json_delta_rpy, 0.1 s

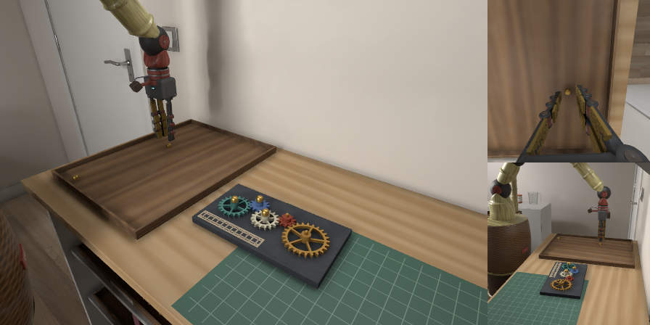R 629 239 897, 0 0 -100, -29 96 0, 32. Camera 316 -639 1277, 51 72 -48, 82 -57 0

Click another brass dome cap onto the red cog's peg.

{"arm": {"position": {"x": 0.4, "y": -0.7, "z": 0.0}}}
